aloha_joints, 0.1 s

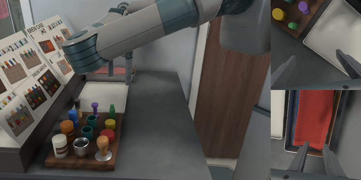R joints 78 -12 -87 34 79 -83 -3, 733 103 143, 0 0 -100, 75 -66 0, 39. L joints 38 66 -46 131 71 -98 -31, 426 364 163, 0 0 -100, 100 6 0, 110. Torso joints 794. Base. Camera -319 894 571, 68 -57 -46, -64 -77 1
[0.656, 1.150, -0.804, 2.288, 1.247, -1.712, -0.532, 0.86, 1.368, -0.205, -1.515, 0.600, 1.381, -1.455, -0.044, 0.30, 0.794, 0.000, 0.000, 0.000]

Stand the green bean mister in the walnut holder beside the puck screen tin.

done
